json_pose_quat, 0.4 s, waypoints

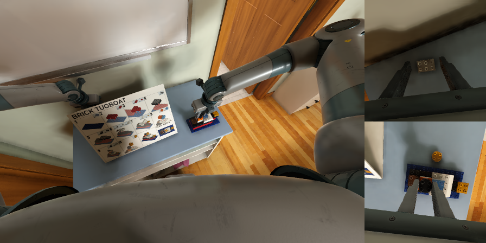R 496 -137 106, 19 6 -98, 29 -96 0, 30. L 623 455 49, 31 3 -95, 8 -100 0, 68. Base. Head -5 61. Camera 121 -4 716, 49 -4 -87, -9 -100 0
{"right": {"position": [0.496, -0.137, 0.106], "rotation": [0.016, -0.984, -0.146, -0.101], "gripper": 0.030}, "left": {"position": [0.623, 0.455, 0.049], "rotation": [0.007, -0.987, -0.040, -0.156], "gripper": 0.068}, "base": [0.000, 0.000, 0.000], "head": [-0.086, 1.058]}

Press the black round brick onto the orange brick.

{"right": {"position": [0.496, -0.136, 0.091], "gripper": 0.000}}
